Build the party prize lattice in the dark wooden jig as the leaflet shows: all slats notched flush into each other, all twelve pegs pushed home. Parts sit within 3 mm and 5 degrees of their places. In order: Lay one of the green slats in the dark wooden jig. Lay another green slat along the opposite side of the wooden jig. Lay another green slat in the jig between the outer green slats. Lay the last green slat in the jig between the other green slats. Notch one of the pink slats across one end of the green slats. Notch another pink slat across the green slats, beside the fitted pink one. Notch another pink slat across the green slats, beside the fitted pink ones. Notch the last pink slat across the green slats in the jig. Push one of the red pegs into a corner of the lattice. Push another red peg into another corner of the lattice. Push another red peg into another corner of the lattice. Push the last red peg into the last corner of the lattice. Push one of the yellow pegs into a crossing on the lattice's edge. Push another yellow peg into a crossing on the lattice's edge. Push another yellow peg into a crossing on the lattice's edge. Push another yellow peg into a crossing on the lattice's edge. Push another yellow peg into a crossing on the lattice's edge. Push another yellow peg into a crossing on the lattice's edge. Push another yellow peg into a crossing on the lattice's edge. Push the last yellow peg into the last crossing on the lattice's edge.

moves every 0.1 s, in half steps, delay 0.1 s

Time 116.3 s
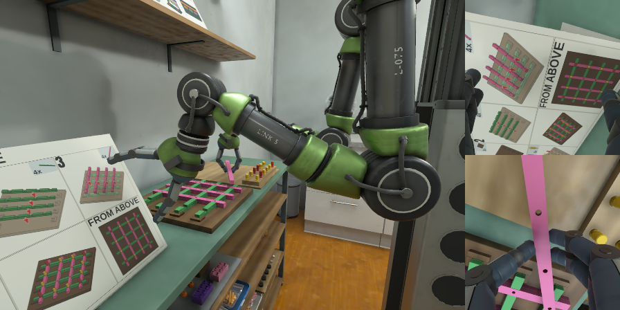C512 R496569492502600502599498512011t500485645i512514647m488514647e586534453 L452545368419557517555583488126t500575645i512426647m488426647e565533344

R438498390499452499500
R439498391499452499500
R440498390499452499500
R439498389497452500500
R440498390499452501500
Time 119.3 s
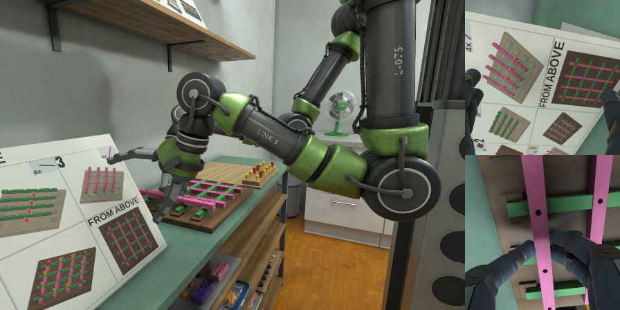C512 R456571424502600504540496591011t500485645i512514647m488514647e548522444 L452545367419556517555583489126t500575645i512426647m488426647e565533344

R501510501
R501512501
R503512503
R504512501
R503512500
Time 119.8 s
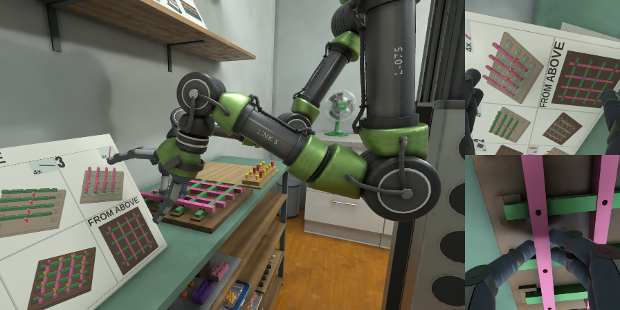C512 R456574424503600503541496591011t500485645i512514647m488514647e548522445 L452545367419556517555583489126t500575645i512426647m488426647e565533344

R503512500
R503512500
R501512501
R501512501
R501508501
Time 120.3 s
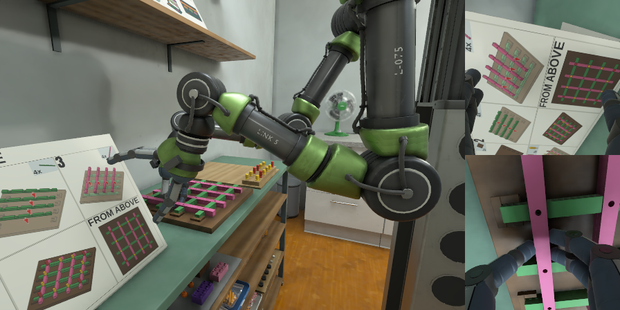C512 R456577424503600503541496591011t500485645i512514647m488514647e548522445 L452545367419556517555583489126t500575645i512426647m488426647e565533344

R501502501500500500500
Rm500492497
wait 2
R503500500t500504499i500496499m500496499
Rt500501500i500499500m500500501
Rt500498500i500502500m500502500
Rt500497500i500503500m500503500
Rt500496499i500504499m500504499
Rt500494500i500506500m500506500
Rt500494500i500505500
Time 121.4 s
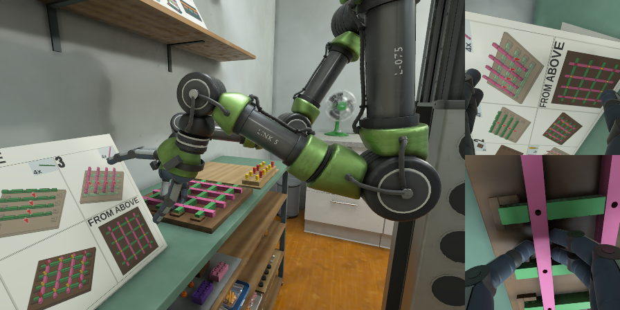C512 R456578424503600503541496591017t500483645i512516647m488517647e548522445 L452545367419557517555583489126t500575645i512426647m488426647e565533344

Rt500497500i500503500m500503500
hold
hold
R501488501
R501470501
R510448509500502500500
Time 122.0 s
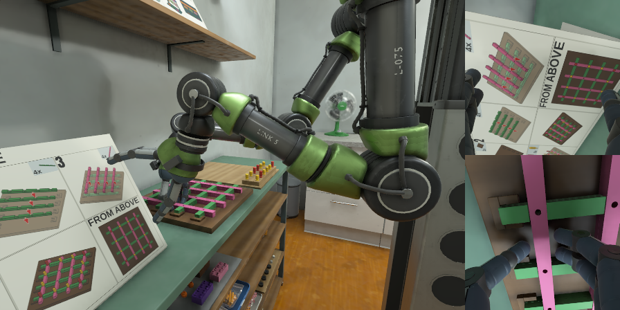C512 R456577424503600503541496591026t500478645i512521647m488521647e548522445 L452545367419556517555583489126t500575645i512426647m488426647e565533344

R525432526500506500500
R548436548500512500500
R570458571500518500500
R587480586500524500500
R594494596500526500500
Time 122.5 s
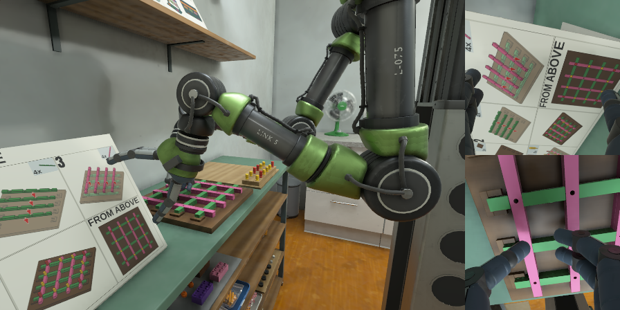C512 R462566430503600502546497589026t500478645i512521647m488521647e554525447 L452545367419556517555583489126t500575645i512426647m488426647e565533344

R597498598500526500500
R597498598499526501500
R597500598500526500500
R597500598501526501500
R597500598501526501500
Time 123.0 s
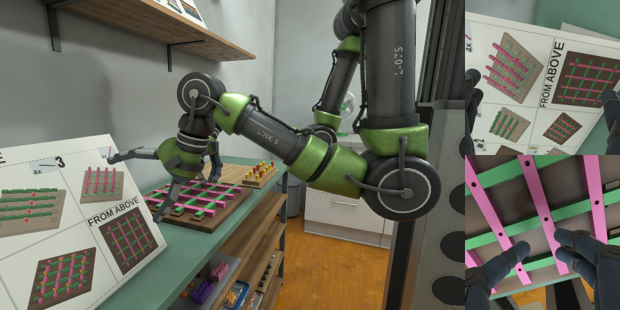C512 R482566450502600501562498579026t500478645i512521647m488521647e574532451 L452545367419556517555583489126t500575645i512426647m488426647e565533344

R597500598500526500500
R597498598500526500500
R597498598500526500500
R597500598501524501500
R597500598501524501500
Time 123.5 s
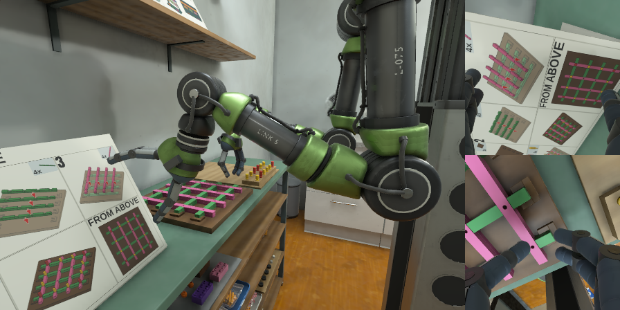C512 R502566471501600500575499566026t500478645i512521647m488521647e590534450 L452545368419556517555583489126t500575645i512426647m488426647e565533344

R596500597500524500500
R593500594500526500500
R587500589501524499500
R578500578501520499500
R563504562501516499500
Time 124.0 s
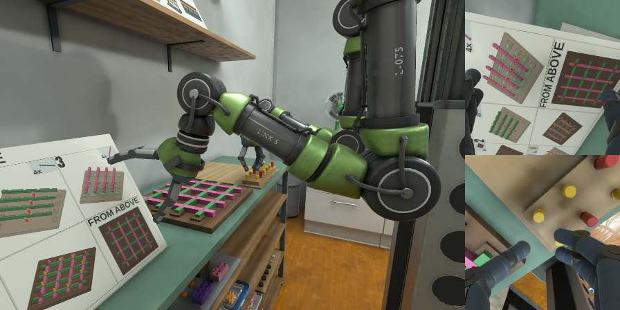C512 R521566491500600499586501551026t500478645i512521647m488521647e598534445 L452545368419556517555583488126t500575645i512426647m488426647e565533344

R546508544501512499500
R528510528
R516506515
R507502507501502501500
hold
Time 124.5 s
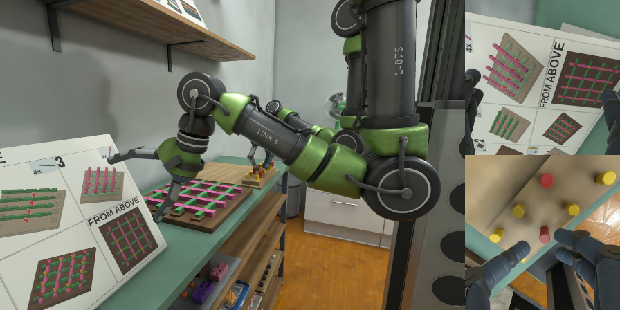C512 R530567500500600499590500544026t500478645i512521647m488521647e598534444 L452545368419556517555583488126t500575645i512426647m488426647e565533344

hold
hold
R501516499t500504501i500495500m500494500
R501530499
R501538499t500504500i500495500m500494500
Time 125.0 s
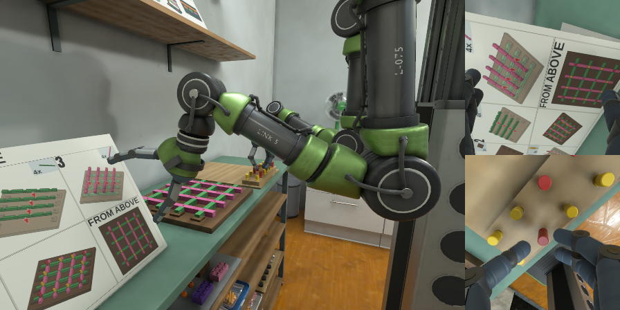C512 R530568501500600500590500544023t500479646i512519647m488519647e598534443 L452545368419556517555583488126t500575645i512426647m488426647e565533344

R501534499t500506500i500494500m500494500
R501522499t500506500i500495500m500494500
Rt500505500i500495500m500494500
Rt500506500i500494500m500494500
R501496499t500506500i500494500m500494500
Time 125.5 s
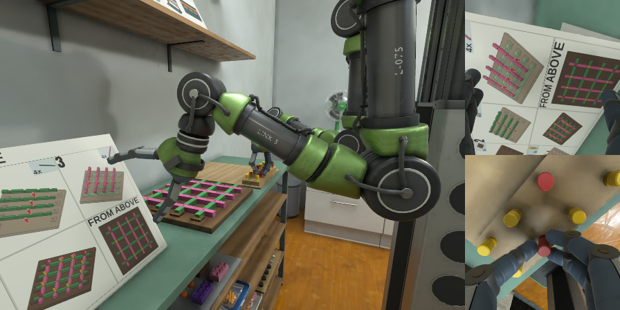C512 R530574500500600500590500544008t500487646i512512647m488511647e599534442 L452545368419556517555583488126t500575645i512426647m488426647e565533344

R501482499t500501500i500494500m500499500
R499464499t500503498i500498499m500496498
R482444487t500506497i500497498m500493497
R460436472501500499500t500509496i500496497m500492496
R431450451500500497500t500507497i500497498m500494497
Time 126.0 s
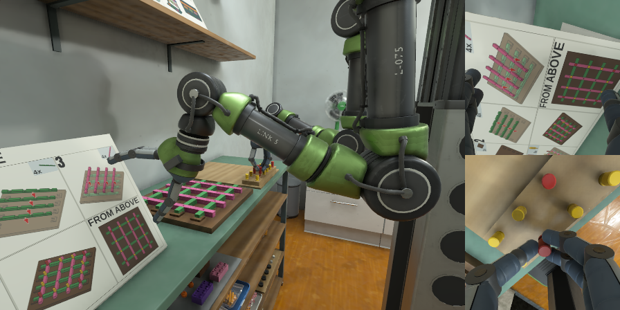C512 R528568499500600500590500544003t500488646i512508647m488509647e598534443 L452545368419556517555583488126t500575645i512426647m488426647e565533344

R406470437500500497500
R391488426500500497500i500497499m500493498
R385496421t500507498i500496499
R384498420501500499500t500507497i500495498m500492497
R384498420501500499500t500508497m500491496
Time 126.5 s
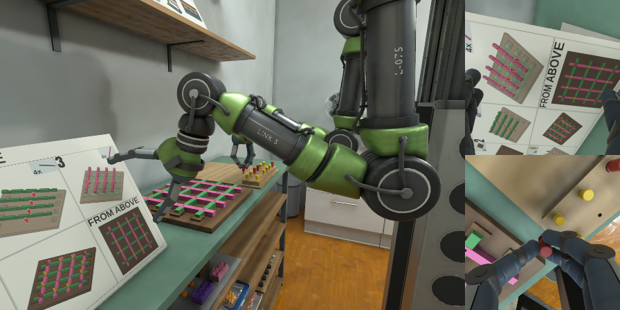C512 R508563486503600501590497544003t500489645i512508647m488510648e593534449 L452545368419557517555582488126t500575645i512426647m488426647e565533344

R384498420
R384498420501500499500
R384498420
R384498420501500499500
R384498420
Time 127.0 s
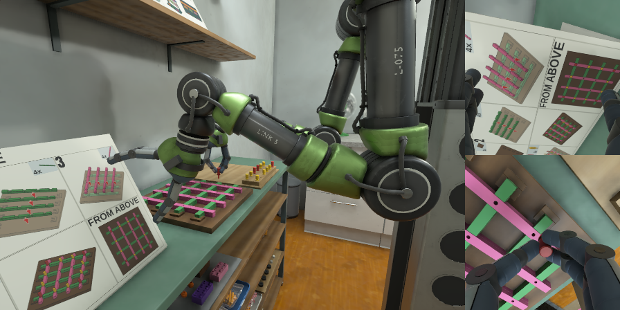C512 R484563470505600502590495544002t500489645i512508646m488509647e578533453 L452545368419557517555583488126t500575645i512426647m488426647e565533344

R383498421500500500500
R384498420501500499500
R383498421
R385498421501500499500
R384498423
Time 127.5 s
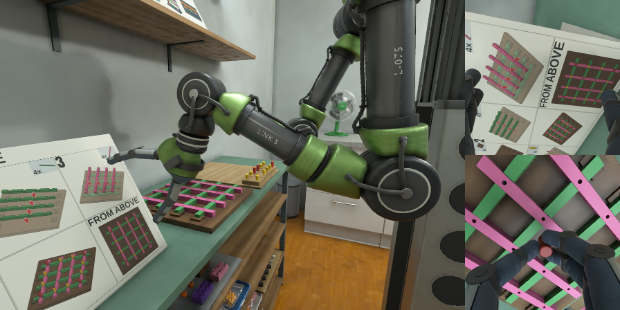C512 R459563454507600503590492543002t500489645i512508646m488509647e557527452 L452545367419557517555583489126t500575645i512426647m488426647e565533344

R388496424
R391496426500500500500
R403500434501500499500
R418504445
R444512463
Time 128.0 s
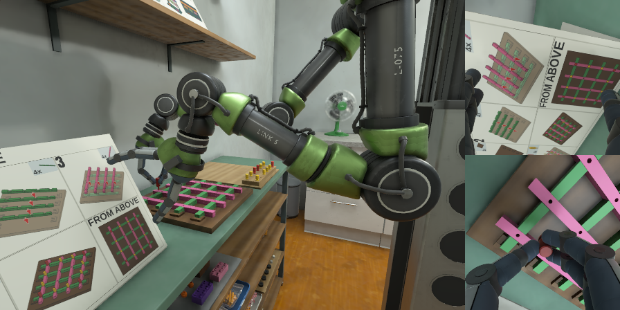C512 R436563438509599504590490543002t500489645i512508646m488509647e535514447 L452545367419557517555583489126t500575645i512426647m488426647e565533344

R468518479
R488516492
R497508497
hold
hold
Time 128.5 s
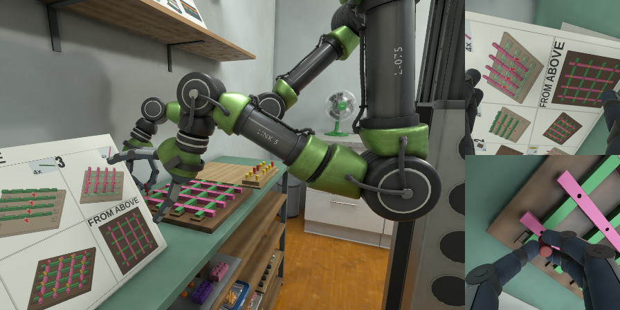C512 R430566434509600504590490543002t500489645i512508646m488509647e528507444 L452545367419556517555583489126t500575645i512426647m488426647e565533344

hold
R503500503497500503500
R504504504493500505500
R504508504492500503500
R503508503
R504508501
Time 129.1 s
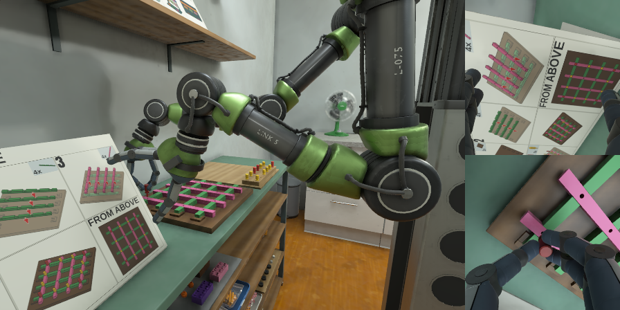C512 R430567435507600501590493544002t500489645i512508646m488509647e529508445 L452545367419556517555583489126t500575645i512426647m488426647e565533344

R503506500
R503508500
R501508501
R501510501
R503512503
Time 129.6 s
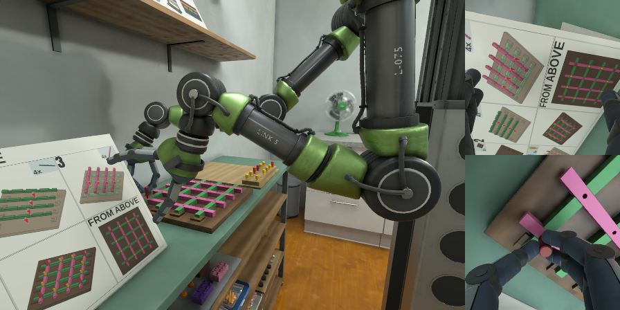C512 R430569435507600500590493544002t500489645i512508646m488509647e529508445 L452545367419556517555583489126t500575645i512426647m488426647e565533344

R504514501
R503512500
R503510500
hold
hold
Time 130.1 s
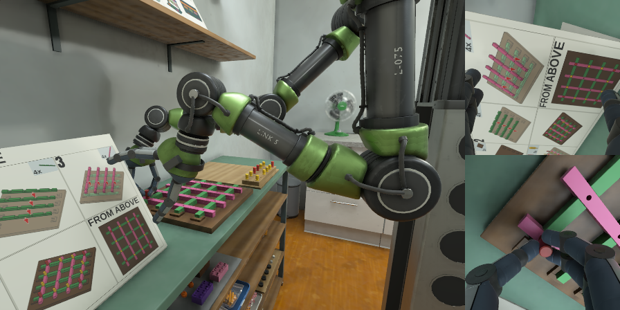C512 R430572435507600500590493544002t500489645i512508646m488509647e529508445 L452545367419556517555583489126t500575645i512426647m488426647e565533344

hold
Rt500504499i500498499m500495498
Rt500501500i500500501m500500501
Rt500498500i500502500m500502500
Rt500497500i500503500m500503500
Rt500496499i500504499m500504499
Rt500492500i500509500m500509499
Rt500491500i500511500m500510499
Rm500507500
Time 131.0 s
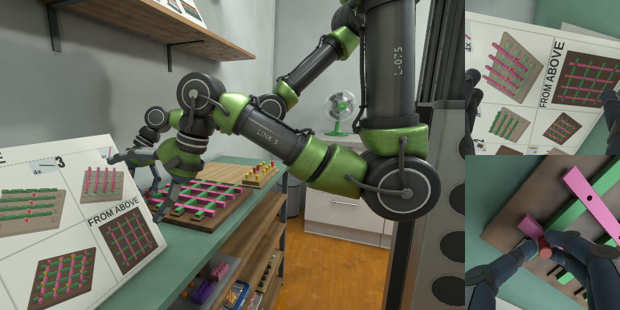C512 R431572435507600500590493544012t500485645i512513646m488514647e529508445 L452545367419557517555582489126t500575645i512426647m488426647e565533344

Rt500497500i500505500
hold
R501488501
R501468501
R516450512
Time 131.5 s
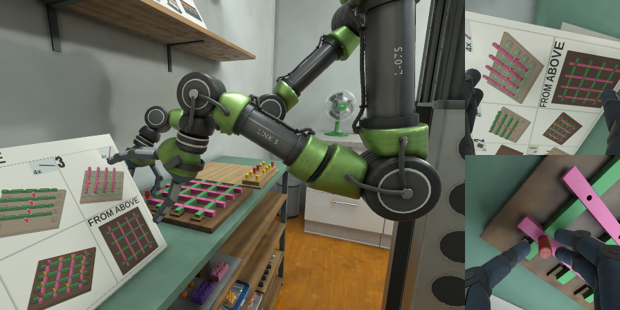C512 R431572435507600500590493544026t500478645i512521646m488521647e529508445 L452545367419556517555583489126t500575645i512426647m488426647e565533344

R539442532
R568450556500500503500
R590468576
R604486588
R610496593500500500500
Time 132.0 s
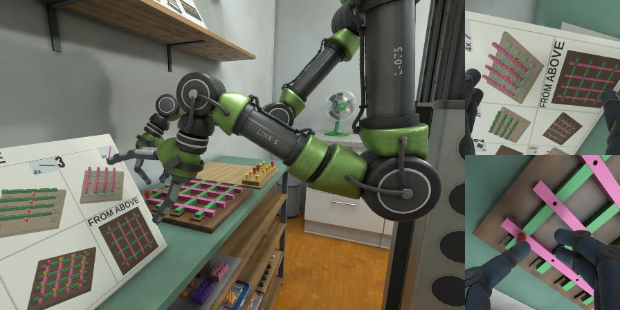C512 R439563442506600500590495544026t500478645i512521646m488521647e538516449 L452545367419557517555583489126t500575645i512426647m488426647e565533344

R611498595499500501500
R611500595
R613500593
R613500593501500501500
R613500593
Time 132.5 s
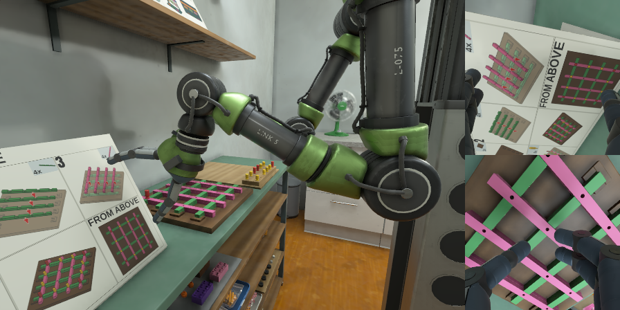C512 R461562461504600500590497544026t500478645i512521646m488521647e557527455 L452545367419556517555583489126t500575645i512426647m488426647e565533344

R613500593
R611500595500500500500
R611500595
R611500595500500500500
R610500593501500501500
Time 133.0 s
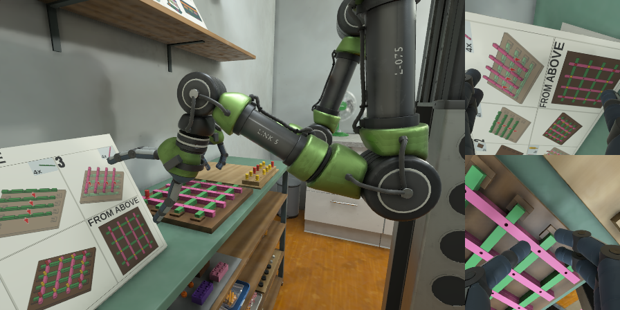C512 R484562481503600500590498543026t500478645i512521646m488521647e574532457 L452545368419556517555583489126t500575645i512426647m488426647e565533344

R611500592
R611500592501500501500
R611498592
R608498592499500501500
R601502585
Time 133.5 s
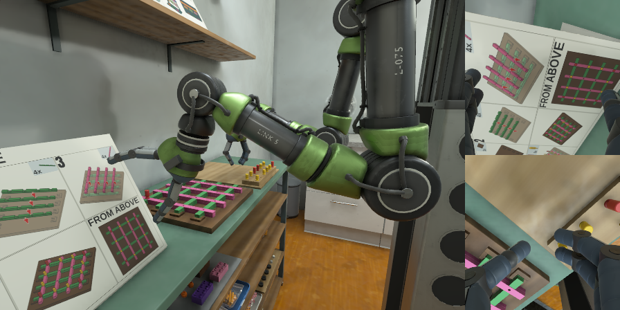C512 R507562501501600500590499543026t500478645i512521646m488521647e585534456 L452545368419556517555583488126t500575645i512426647m488426647e565533344

R589508575500500500500
R570518557
R544528534
R524528519
hold
